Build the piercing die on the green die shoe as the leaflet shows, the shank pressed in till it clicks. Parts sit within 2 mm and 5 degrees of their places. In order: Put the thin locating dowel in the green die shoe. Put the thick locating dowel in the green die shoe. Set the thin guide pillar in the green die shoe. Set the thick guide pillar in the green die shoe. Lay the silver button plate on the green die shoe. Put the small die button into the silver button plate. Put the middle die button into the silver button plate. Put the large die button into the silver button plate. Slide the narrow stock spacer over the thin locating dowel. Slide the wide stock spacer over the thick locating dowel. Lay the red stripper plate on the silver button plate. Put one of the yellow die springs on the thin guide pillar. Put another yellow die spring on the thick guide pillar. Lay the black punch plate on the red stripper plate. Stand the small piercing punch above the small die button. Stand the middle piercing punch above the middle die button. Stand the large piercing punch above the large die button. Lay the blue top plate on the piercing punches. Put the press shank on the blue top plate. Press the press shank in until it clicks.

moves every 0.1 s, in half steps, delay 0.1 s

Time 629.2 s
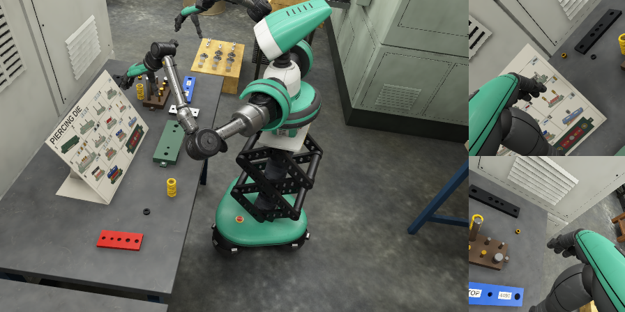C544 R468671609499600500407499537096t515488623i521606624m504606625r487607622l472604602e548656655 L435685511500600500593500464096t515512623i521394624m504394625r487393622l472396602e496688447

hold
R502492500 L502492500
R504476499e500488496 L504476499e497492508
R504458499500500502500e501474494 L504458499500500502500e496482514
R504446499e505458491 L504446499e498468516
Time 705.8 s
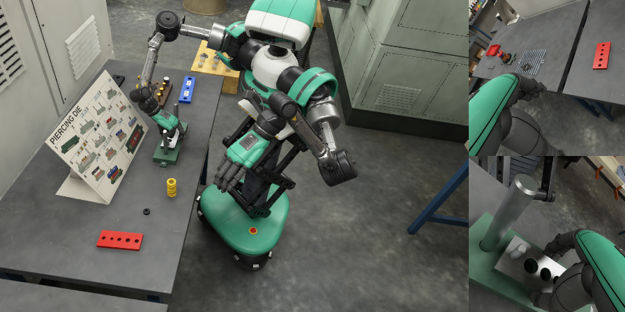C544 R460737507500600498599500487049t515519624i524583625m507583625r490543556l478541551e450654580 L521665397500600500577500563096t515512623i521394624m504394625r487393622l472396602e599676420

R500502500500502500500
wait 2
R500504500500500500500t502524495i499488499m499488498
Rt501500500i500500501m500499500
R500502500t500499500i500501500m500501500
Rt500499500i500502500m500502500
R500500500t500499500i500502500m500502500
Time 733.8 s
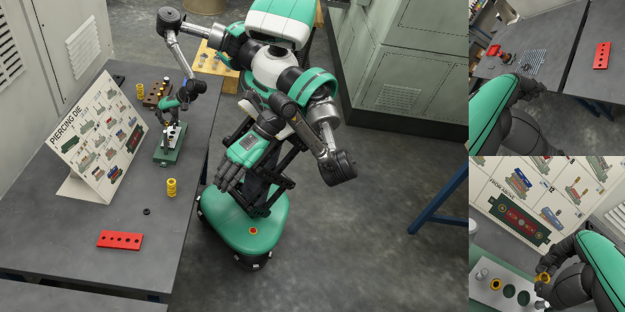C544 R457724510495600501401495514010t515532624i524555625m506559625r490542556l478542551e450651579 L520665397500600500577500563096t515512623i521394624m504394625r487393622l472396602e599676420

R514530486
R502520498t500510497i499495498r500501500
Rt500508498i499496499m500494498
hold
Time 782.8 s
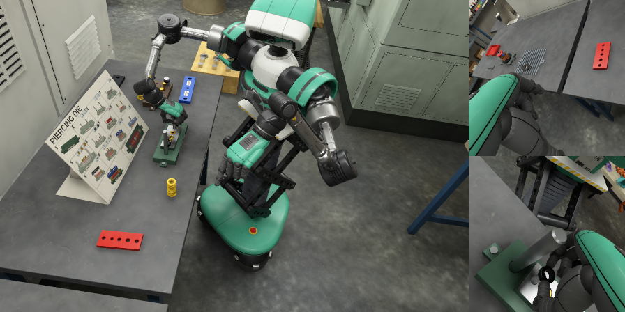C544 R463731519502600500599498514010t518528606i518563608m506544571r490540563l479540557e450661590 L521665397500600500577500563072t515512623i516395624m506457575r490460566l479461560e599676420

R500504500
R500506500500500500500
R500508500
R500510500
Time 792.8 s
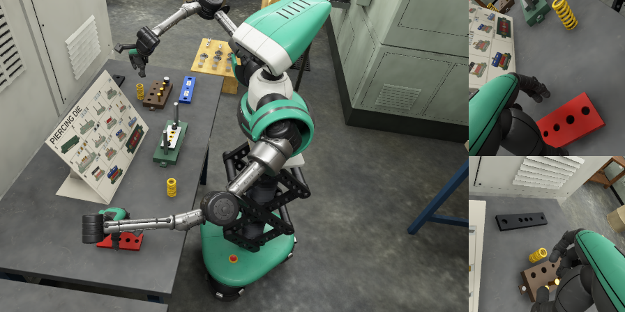C544 R423689545500600500442500582023t517521606i517573607m506544574r490540566l479539559e490631590 L438736388500600500497500400078t515500624i523407626m506407625r490460566l478461560e512692388

R496498503
R498498500500498500500
hold
hold
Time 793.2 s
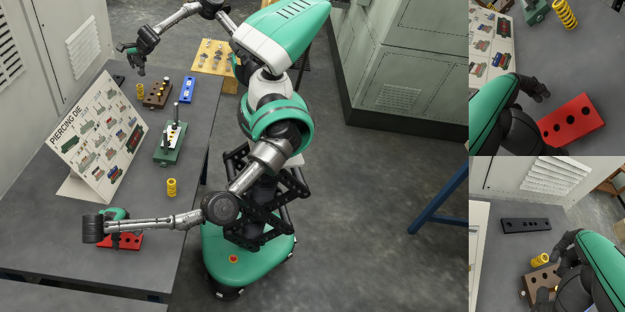C544 R422689546500600500437500578023t517521606i517573607m506544574r490540566l479539559e491631592 L438736388500600500497500400078t515500624i523407626m506407625r490460566l478461560e512692388

hold
hold
R502500502
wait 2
L500502500t500499500m500501500
L494514497500502500500t500495500i500504500m500505500
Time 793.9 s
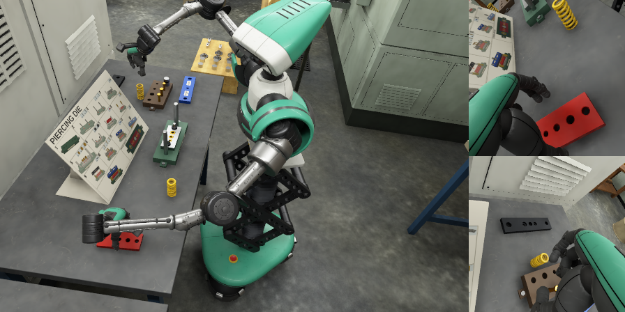C544 R423689546500600500438500578023t517521606i517573607m506544574r490540566l479539559e491632593 L438736388500600500497500400078t515500624i523407626m506407625r490460566l478461560e512692388

L491528495
L493534495t500495500i500504500m500505500
L498530498t500495500i500504500m500505500
L500518500t500495500i500504500m500505500
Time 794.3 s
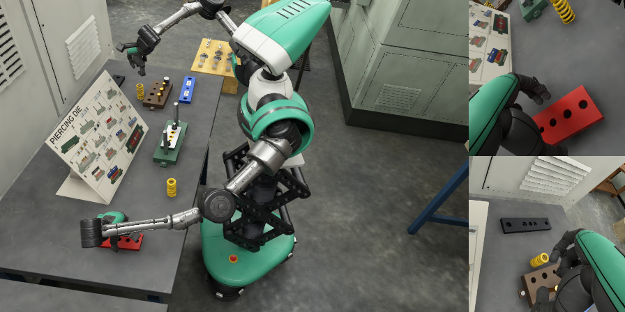C544 R423689546500600500438500578023t517521606i517573607m506544574r490540566l479539559e491632593 L437741387500600501496501400069t515495624i523411626m506411625r490460566l478461560e509692390

Lt500496500i500504500m500505500
Lt500496500i500504500m500505500
Lt500496500i500504500m500505500
Lt500496500i500504500m500500501
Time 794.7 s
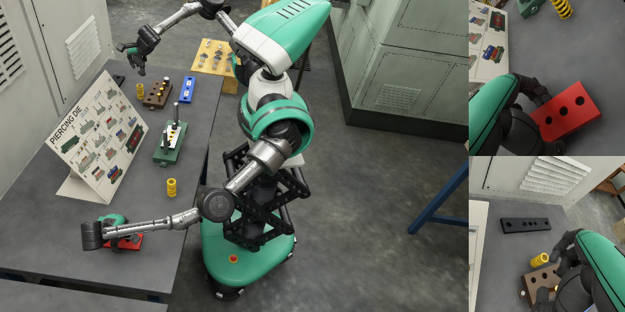C544 R423689546500600500438500578023t517521606i517573607m506544574r490540566l479539559e491632593 L437743388500600500496500400059t515490624i523416626m506417625r490460566l478461560e509693391

Lt500496500i500505500m500499500
Lt500501500i500505500
Lt500493500i500504500m500505499
Lt501475495i499511498m500513497r500499498l501500498
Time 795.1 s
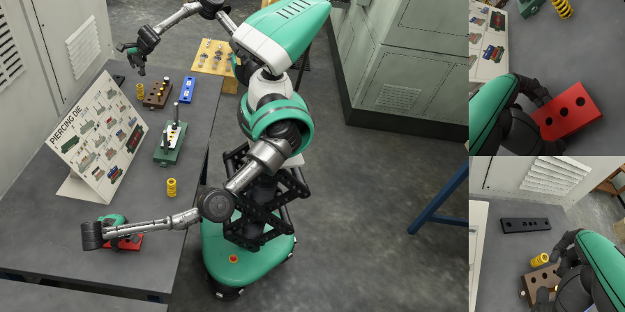C544 R423689546500600500438500578023t517521606i517573607m506544574r490540566l479539559e491632593 L437743387500600500496500400055t515488624i523420626m506418625r490460566l478461560e509693391

Lt503458488i499519496m499521494r500500497
Lt504455485i498522496m499521494l501499497
Lt505455484i498524495m499524493r500500497
Lr500500497l501500498
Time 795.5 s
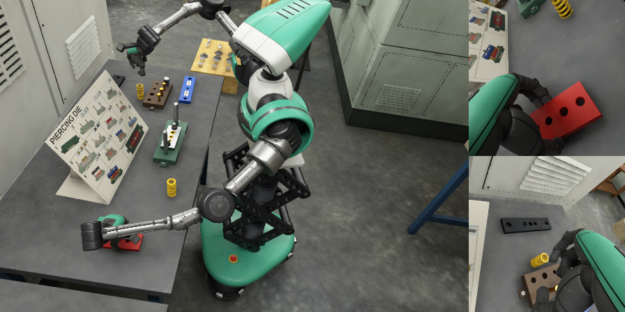C544 R423689546500600500438500578023t517521606i517573607m506544574r490540566l479539559e491632593 L437743387500600500496500400050t515485624i523420625m506420625r490460563l479460557e509693391

Lr500500497l500500498
Li498525495r500500497l500500498
hold
Lr500499497l500499498
hold
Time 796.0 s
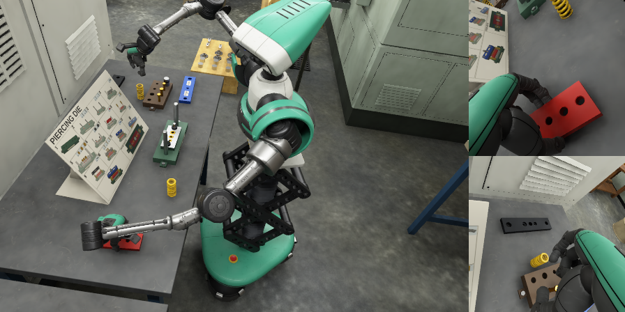C544 R423689546500600500438500578023t517521606i517573607m506544574r490540566l479539559e491632593 L437743387500600500496500400050t516485624i523420625m506420625r490460559l479460554e509693391

hold
L502478500t503456484r499499498l500499498
L502454502
L503432512500496500500
